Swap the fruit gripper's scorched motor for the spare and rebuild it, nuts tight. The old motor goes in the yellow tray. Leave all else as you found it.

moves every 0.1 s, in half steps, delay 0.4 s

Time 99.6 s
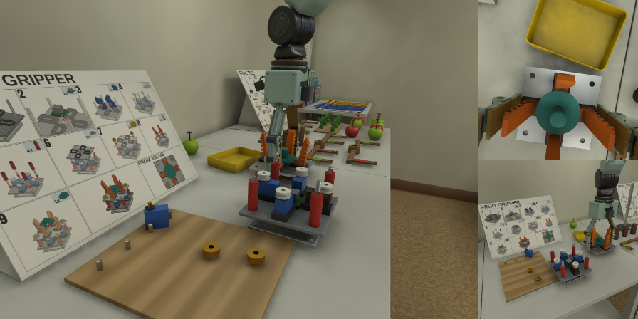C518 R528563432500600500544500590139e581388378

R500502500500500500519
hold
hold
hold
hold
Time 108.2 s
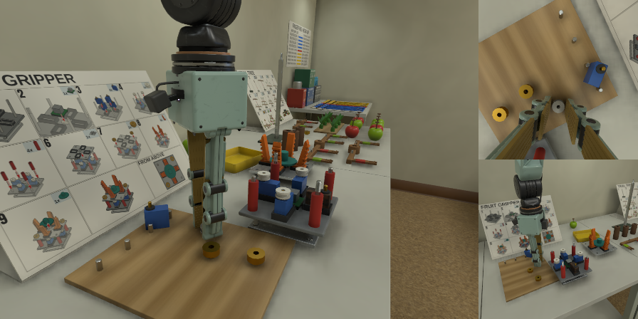C518 R486561355500600500449500586030e551382328

R510410500500508500500
R532402505498524499500
R558408508498540499500
R584426511498552499500
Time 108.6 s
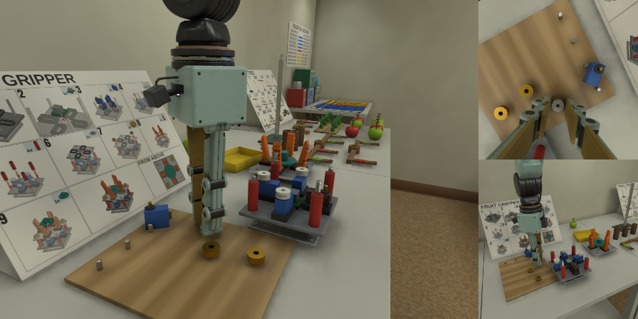C518 R485557355500600500449500586030e554377327

R601442512500558497500
R610460513498560496500
R614474514498560496500
R617488514498560496500
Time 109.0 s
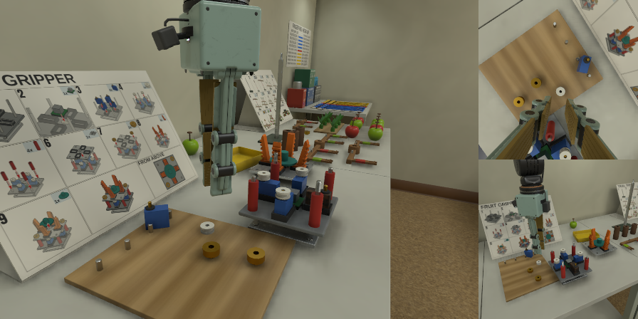C518 R494538356499600500468499595030e566360326

R611508515498558496500
R592538512498552496500
R565564508499542494500
R533580503499524494500
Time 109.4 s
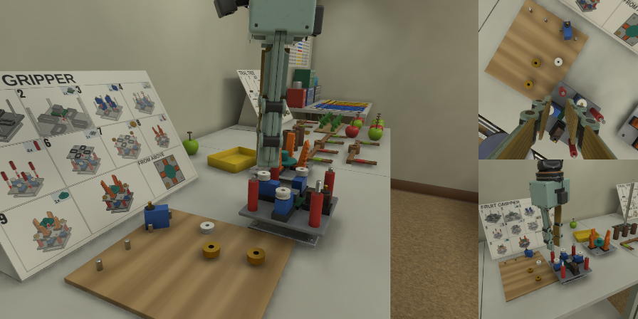C518 R516530359498600501510500600030e580348328

R513574500
R503554500
R500530500501500498500
R500512500
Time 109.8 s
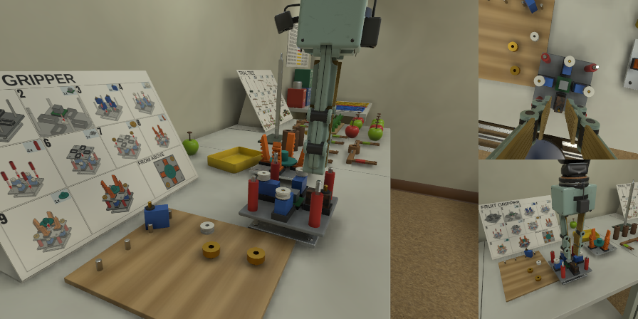C518 R533538362498600500543501590030e580351334

hold
hold
hold
R500500500500500500470
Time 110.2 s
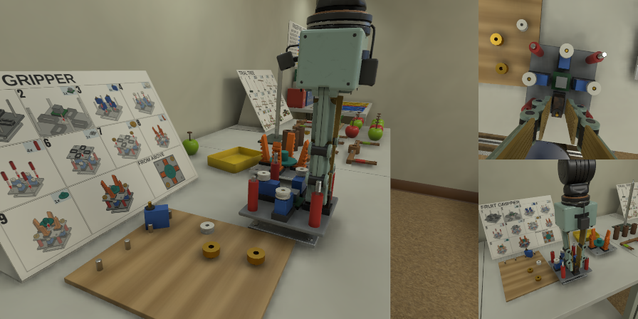C518 R534548361500600500544500590030e576356337

hold
hold
hold
hold
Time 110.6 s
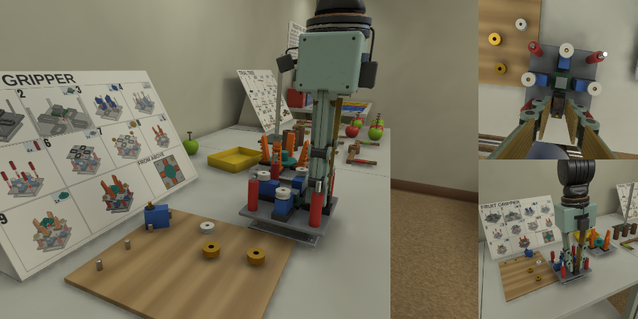C518 R533548362500600500544500590030e576356337

hold
R500496500
R500486500
R500470500500502500500
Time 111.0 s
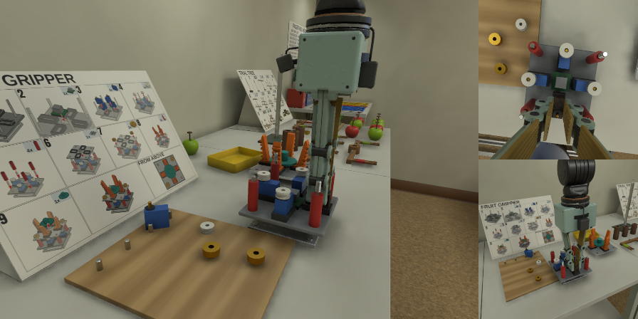C518 R533548362500600500544500590018e576356337

R498448503500510500500
R494432513498522499500
R484418536498536499500
R474420558498548499500
R461438584498554499500
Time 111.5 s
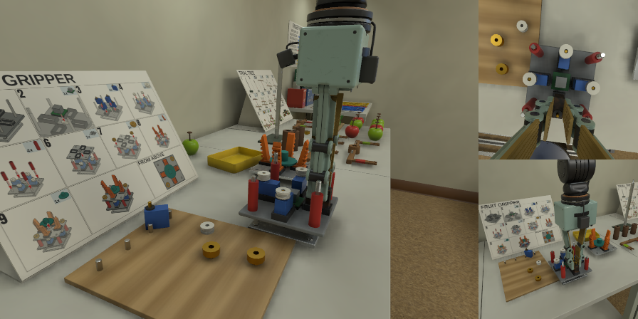C518 R533544362500600500545500589018e579352335

R454464599500554500500
R449490608500552500500
R448504610503552500500
R448516612504554501500
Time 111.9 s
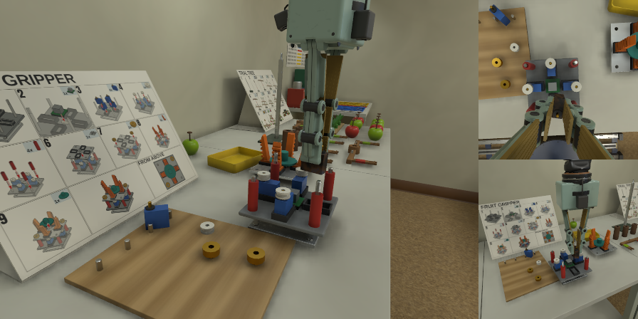C518 R530528370500600500568500573018e586346336

R450524611506554502500
R451530609505554504500
R451536607505552504500
R452542605505552504500
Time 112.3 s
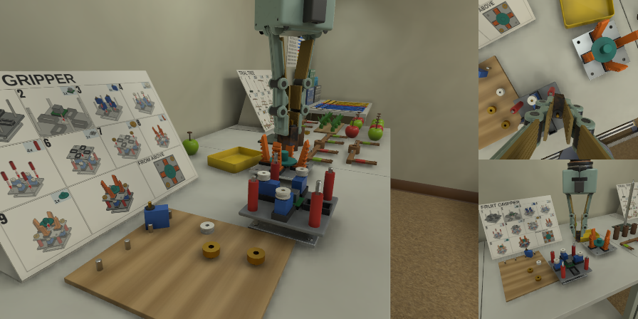C518 R519525391502600498590499543018e583357348

R452546605506554502500
R452548605506554502500
R453550601506552502500
R458552594505552504500
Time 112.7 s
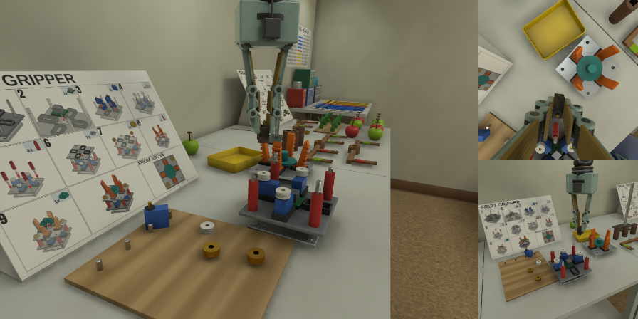C518 R509531413502600498600498506018e577373360

R462550580506550505500
R473540556506542505500
R485526532506528505500
R495512516505514504500
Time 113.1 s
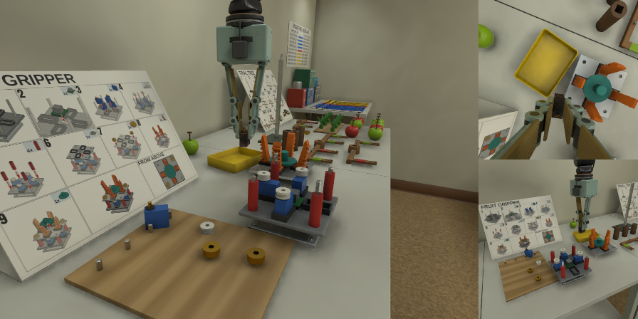C518 R500540434502600498595497468018e571394372

hold
R500502500
hold
hold
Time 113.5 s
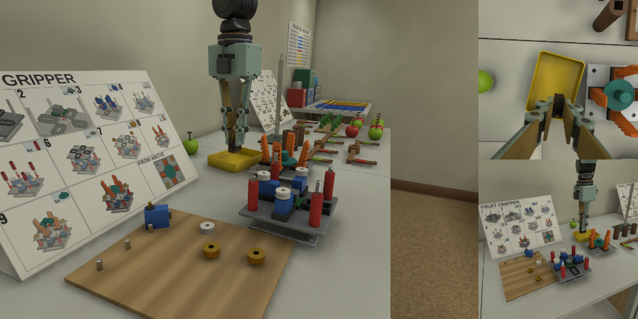C518 R495547444500600499583499445018e570403376

R500512500
R502526501
R502542501
R500544500
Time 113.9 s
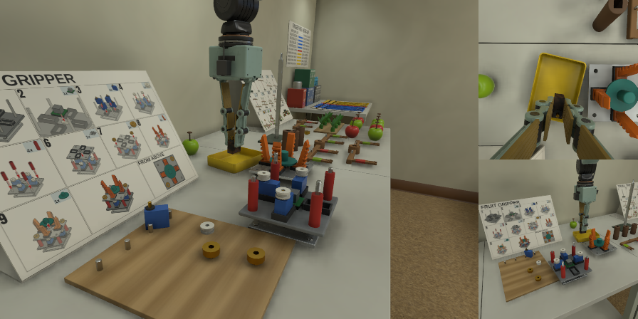C518 R494547444500600500583500444018e570402376

R500536500
R500526500
hold
R500502500
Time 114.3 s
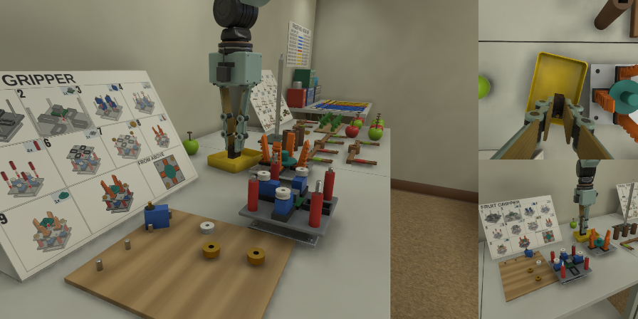C518 R495553444500600499583499444018e569407377

hold
hold
R500504500500500500511
hold
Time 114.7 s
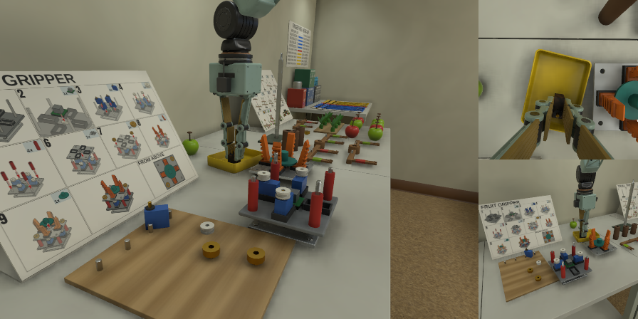C518 R495557444500600500583500444018e568409378

hold
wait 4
R500498500
R500492500
R500480500
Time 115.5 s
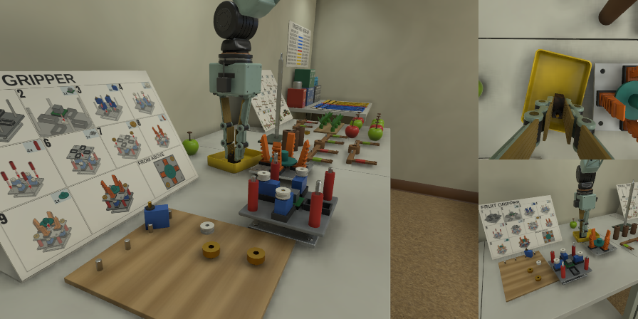C518 R495558444500600500583500444030e568409378

R498462499
R498446496
R492444478500504500500
R482452452500512500500
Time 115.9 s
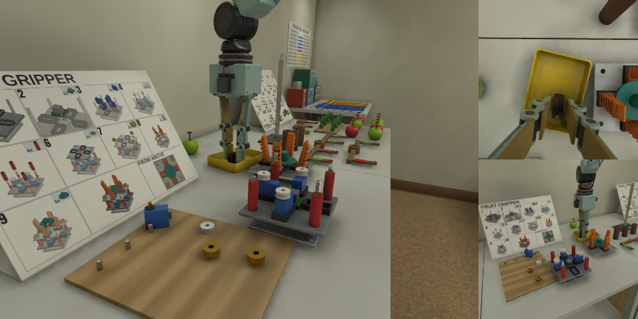C518 R495557444500600500583500444030e569408378

R470468422498518499500
R464482404500520497500
R461490395500522497500
R460494393498522499500
